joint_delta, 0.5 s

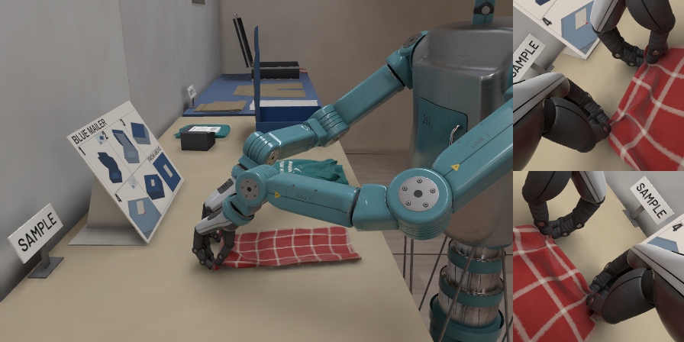R joints 56 12 -58 72 22 -64 40, 611 -56 14, 1 0 -100, 98 20 1, 0, tips 17 45 121, 21 58 125, 4 58 125. L joints 58 11 -53 63 38 -55 10, 629 60 14, 1 -1 -100, -88 48 -1, 0, tips 17 -45 121, 20 -58 125, 5 -57 124. Torso joints 298. Base. Camera 629 867 503, -10 -94 -34, -99 12 -2

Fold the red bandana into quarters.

R490526501587470456527500t502518491i499482492m500491496 L481534504603457466556500t501481491i500519492m500508496 B500500500
